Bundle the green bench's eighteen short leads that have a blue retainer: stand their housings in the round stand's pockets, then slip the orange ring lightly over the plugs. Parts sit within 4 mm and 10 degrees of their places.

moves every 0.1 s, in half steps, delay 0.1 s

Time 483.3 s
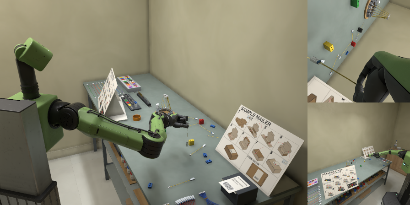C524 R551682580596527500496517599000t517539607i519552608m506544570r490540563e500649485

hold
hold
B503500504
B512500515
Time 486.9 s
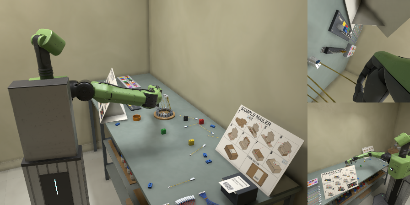C524 R509685716552527581416500554000t517539607i519552608m506544570r490540563e495650595

R514510492
R511508495
R505506497
R503502498
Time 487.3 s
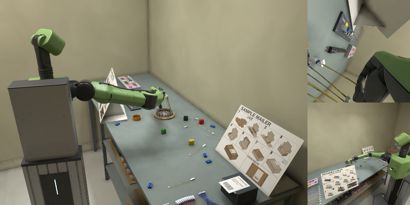C524 R512688714550526582414500552000t517539607i519552608m506544570r490540563e494651595

hold
hold
hold
hold
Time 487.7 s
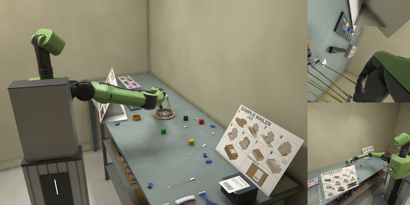C524 R513688714550527582415500552000t517539607i519552608m506544570r490540563e494651595

hold
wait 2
R498500501500502500500
R497502502502504499500
R498504504502504499500
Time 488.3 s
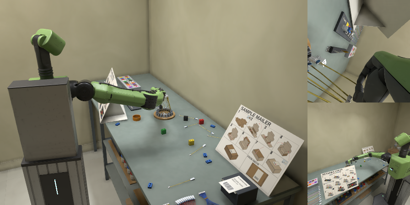C524 R513688714550527582415500552000t517539607i519552608m506544570r490540563e494651595

R498504501500504500500
R500504500500502500500
R497506500
R497508500502500499500
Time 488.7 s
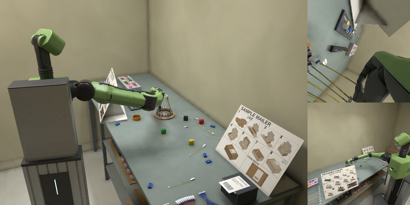C524 R513689714553526581416500554000t517539607i519552608m506544570r490540563e494653595

R499508498
R502506496497500492500
R504504492492500486500
R501504492489502478500
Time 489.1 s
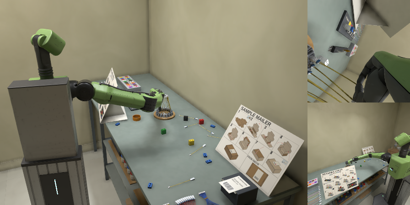C524 R513691714553525581416502555000t517539607i519552608m506544570r490540563e494654594

R495506493490502472500
R492510496493500466500
R490510497495498462500
R489510498497498461500
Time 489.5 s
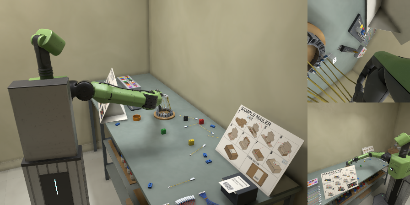C524 R513692712558519579419522554000t517539607i519552608m506544570r490540563e495651594

R487510499498496462500
R487510499499496464500
R489508498497496465500
R492506499496496466500
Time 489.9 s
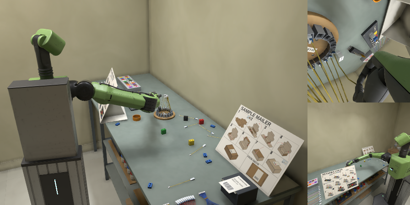C524 R510693712559503580427545552000t517539607i519552608m506544570r490540563e493655593

R492506499498496470500
R494502499499496481500
R497500500
hold
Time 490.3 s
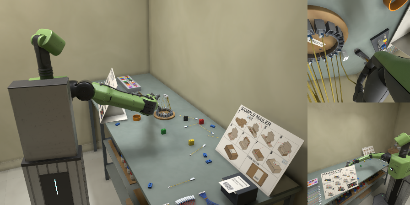C524 R509694712557493582437560549000t517539607i519552608m506544570r490540563e492658592

hold
R500500500
Ri500500499m500500501
Rt500501500i500501500m500500502r500500502
Rt500496500i499506500
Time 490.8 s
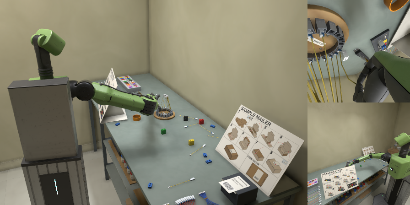C524 R509694712556493582437560549000t517539606i519552608m506544571r490540563e492658592

Rt500492501i499510500m500500502r500500502
Rt500493500m500500502r500500502
Rr500500501
hold
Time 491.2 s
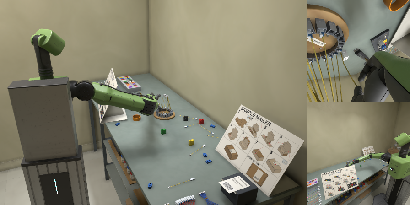C524 R509694712556493582437560549004t517533607i518560608m506544573r490540565e492658592

hold
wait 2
R499500498499502498500
R492500489492502496500
R485498479485504493500
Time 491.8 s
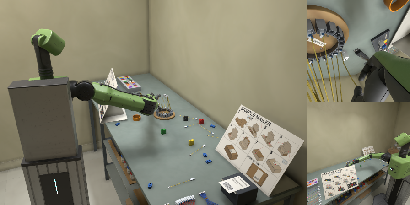C524 R509694712557493582437560549006t517532607i518562608m506544574r490540566e492658592

R479498473484510492500
R476498473486516490500
R473492468488524489500
R472478464492530489500
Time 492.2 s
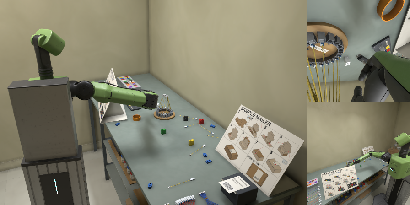C524 R504694706564498577446570547006t517532607i518562608m506544574r490540566e495649592

R479456473502532496500
R493440490512530506500
R515446514522522524500
R531464534526512540500
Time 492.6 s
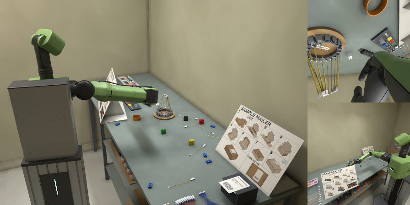C524 R502685701579496561457568560006t517532607i518562608m506544574r490540566e496644594

R539478538526508548500
R541484534523506550500
R543488526520508552500
R544492521516510555500
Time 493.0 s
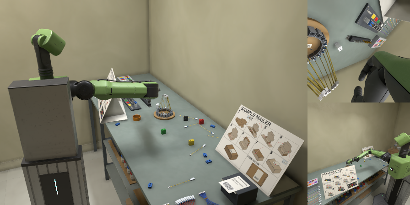C524 R510681708581514557442538573006t517532607i518562608m506544574r490540566e497637597

R545496515512510555500
R549500510509512555500
R551502503506514554500
R552502498505516555500
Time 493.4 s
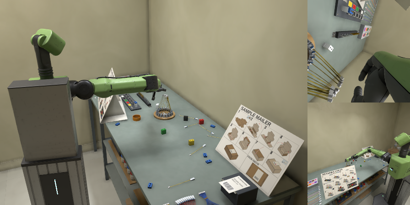C524 R520681711575541553440507580006t517532607i518562608m506544574r490540566e496628600

R556500493499518554500
R560500487496520554500
R562498481492524552500
R566494473491526550500
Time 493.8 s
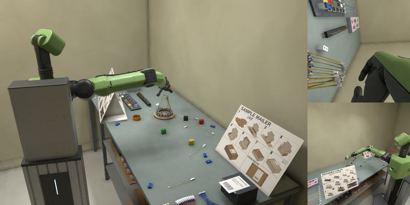C524 R531682709562565545450488586006t517532607i518562608m506544574r490540566e495622605

R552488476492522537500
R524492486495512518500
hold
hold
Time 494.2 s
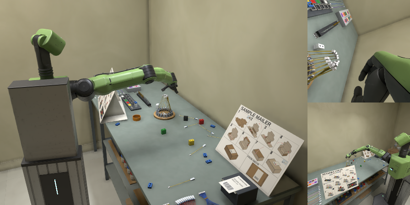C524 R541681704547582533467481593006t517532607i518562608m506544574r490540566e493618609

hold
hold
hold
R500500500
R505498497498504504500
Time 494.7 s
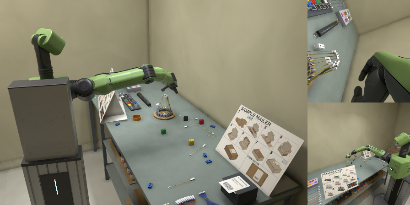C524 R540682704548582533468482593006t517532607i518562608m506544574r490540566e493618609

R518496490496508512500
R526492484494510516500
R527488483494512516500
R528484480493514517500
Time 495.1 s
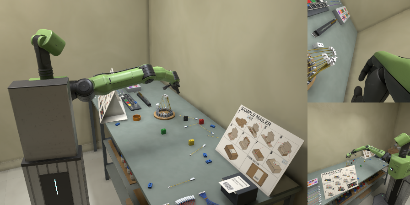C524 R544681702542586528475482595006t517532607i518562608m506544574r490540566e492618611

R532484473493516517500
R535480470490518517500
R534476469490520517500
R528474470490518514500
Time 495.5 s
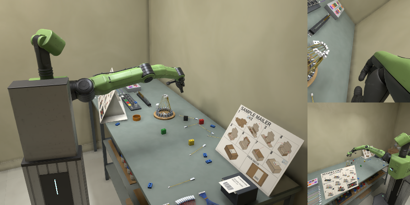C524 R550678696534592519487485598006t517532607i518562608m506544574r490540566e490618614

R523478474492514510500
R520478476493512507500
R517478476493514507500
R512482482495510506500
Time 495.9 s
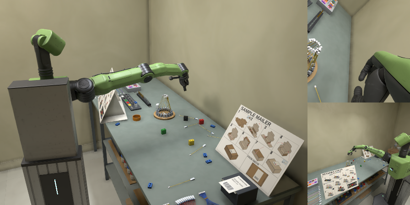C524 R555673690528596510499490599006t517532607i518562608m506544574r490540566e489619617

hold
hold
R500500500
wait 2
B501500499
B509500495
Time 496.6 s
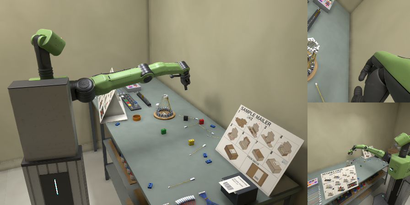C524 R557671688525597507504492600006t517532607i518562608m506544574r490540566e489620618

B524500486
B539499474
R499504508 B547498464
B546498465
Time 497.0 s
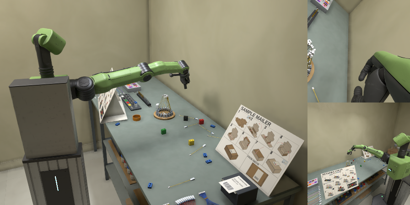C524 R557670693526596506505492600006t517532607i518562608m506544574r490540566e488620625

R504500495500502500500 B536498471
B520498481
R498496494500500500500
R496494495
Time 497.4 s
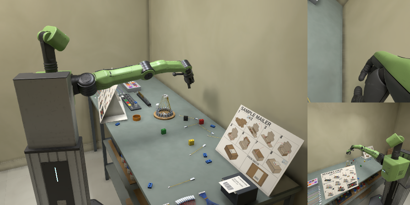C524 R564671696526597504513493599006t517532607i518562608m506544574r490540566e490620632

hold
hold
hold
R500500500
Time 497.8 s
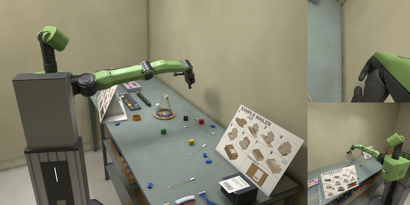C524 R565671693526597504513493599006t517532607i518562608m506544574r490540566e490620631

hold
hold
hold
B500500500
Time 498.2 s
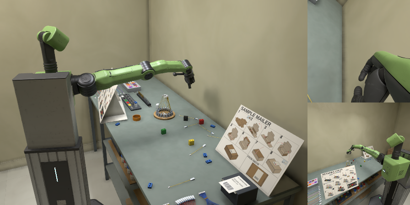C524 R565671694526597504513493599006t517532607i518562608m506544574r490540566e490620631

R500504500
R499514498e500514500
R500526500e500530500
R500540500e500542500
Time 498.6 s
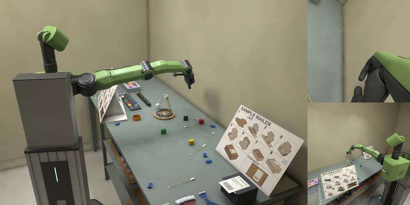C524 R565672694526597504513493599006t517532607i518562608m506544574r490540566e490621631

R498550501e502544499
R500554500e500544497
R500546500e502544499
R500542500e500544500
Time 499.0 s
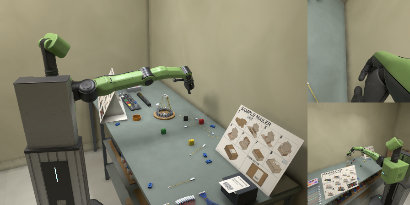C524 R565682694526597504513493599006t517532607i518562608m506544574r490540566e490630631

R500540500e500542500
R500540500e500542500
R500542500e500542500
R500542500e500542500
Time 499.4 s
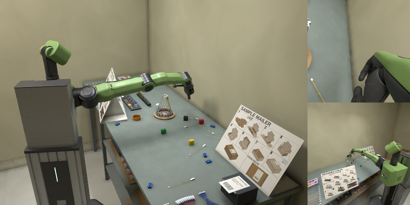C524 R565692694526597504513493599006t517532607i518562608m506544574r490540566e490639631

R500542500e500542500
R500542500e500542500
R500538500e498542501
R500526500e498540504
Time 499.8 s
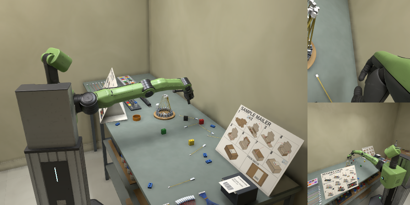C524 R565701694526596504513493599006t517532607i518562608m506544574r490540566e490648631

R500512500e498524504
hold
hold
hold
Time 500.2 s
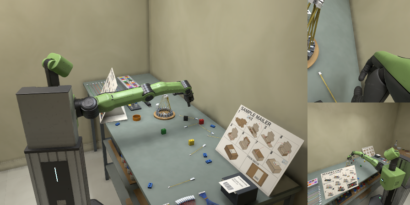C524 R565704694526597504513493599006t517532607i518562608m506544574r490540566e490654631

hold
hold
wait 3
R490516506505506509500
R479532510508514519500
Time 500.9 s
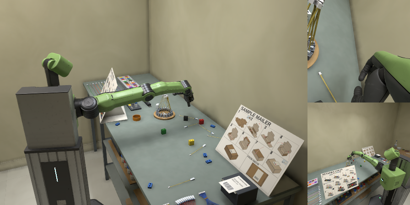C524 R565704694526597504513493599006t517532607i518562608m506544574r490540566e490654631

R468544514512520529500
R460552518516526534500
R457558518514526532500
R462558517512524527500
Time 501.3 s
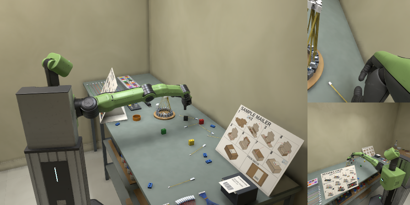C524 R558713697508599510529489595006t517532607i518562608m506544574r490540566e491654629

R475556511506520513500
R488550505501516502500
R496538501497512497500
R499526498499508496500
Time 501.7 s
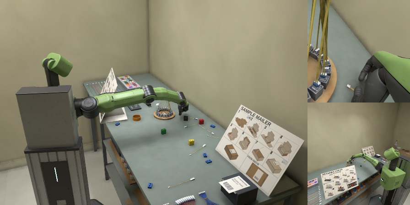C524 R552725700499599514544488589006t517532607i518562608m506544574r490540566e492655627

R499518498
R499514498499504498500
hold
hold
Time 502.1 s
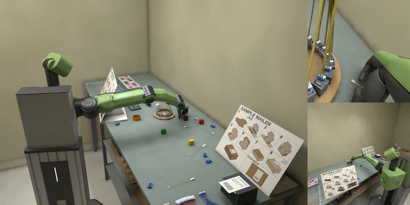C524 R552729700501599514548488587006t517532606i518562608m506544574r490540566e492656627

Rt500499501
hold
Rt500503501i500496500
R500502500t500504501i500495500
R501500502
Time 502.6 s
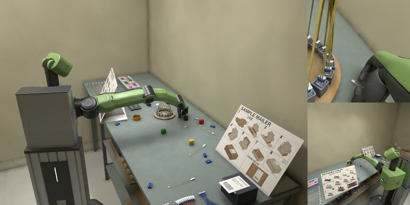C524 R552730700501599513549488586004t517533606i518561608m506544574r490540566e492656628

Ri500495500
Rt500501500i501495500
R500500500502500499500t500501500i501495500
Rt500502500i501495500
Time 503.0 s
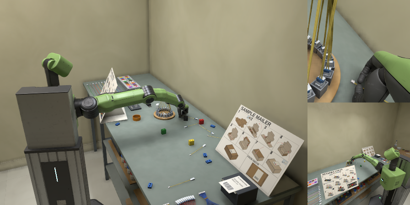C524 R552730700501599513549488587000t517537606i519555608m506544574r490540566e492656628

Rt500503500
Rt500503500
Rt500504500
Rt500500499i500498499
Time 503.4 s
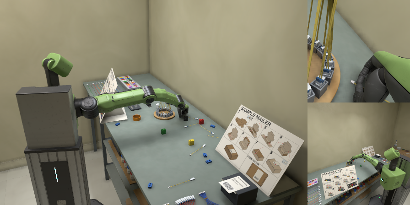C524 R552730700502599514549487586000t517539606i519552608m506544574r490540566e492656627

Ri500497498m500500499r500500499
Rm500500498r500500498
Ri500498499m500500497r500500497
Rt500501500
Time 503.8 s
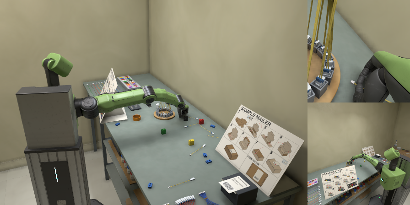C524 R552730700502599514549487586000t517538606i519551608m506544573r490540565e492656627

hold
hold
R500492500500498500500
R500484500501494502500
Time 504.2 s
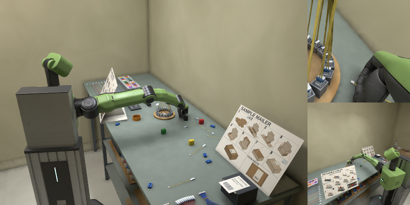C524 R552730700502599514549487586000t517538606i519551608m506544571r490540563e492656627

R499480498501494504500
R499476498501494504500
R500466500501492504500
R501452502503488503500
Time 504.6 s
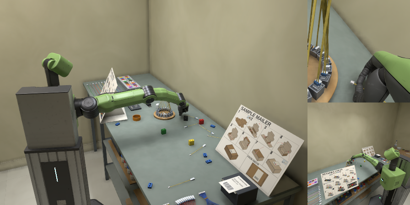C524 R552725700498599514545488589000t517538606i519551608m506544571r490540563e492655627

R500436500504486505500
R500424500505486506500
R500422500504488505500
R497430500503490503500
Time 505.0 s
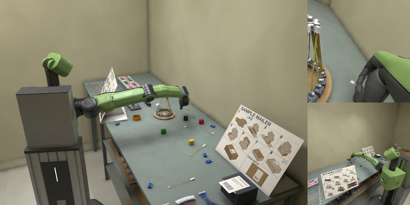C524 R552711700493598517536486592000t517538606i519551608m506544571r490540563e492653627

R497458500501494502500
hold
hold
R500500500
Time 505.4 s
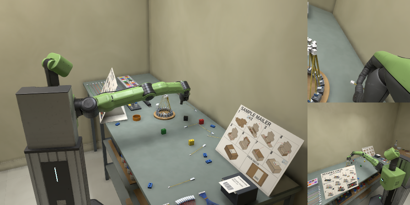C524 R552703700492598518533486593000t517538606i519551608m506544571r490540563e491651628

hold
R499490498e502490499
R499474498e502474499
R500458500e502460499
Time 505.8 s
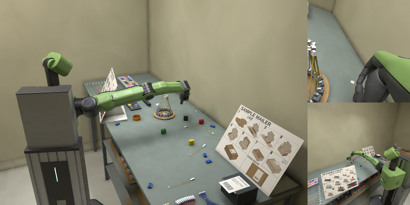C524 R552702700492598518533486593000t517538606i519551608m506544571r490540563e491651628

R499448498e500456500
R497442500e498452501
R498448501e498454501
R498456501e500456500
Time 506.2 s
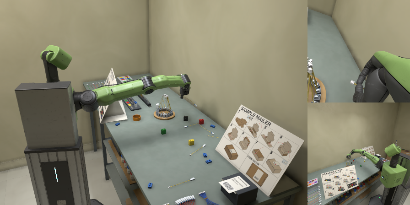C524 R552691700491598518533486593000t517538606i519551608m506544571r490540563e491641628

R499464498e502458496
R499476498e503466495
R499490498
hold
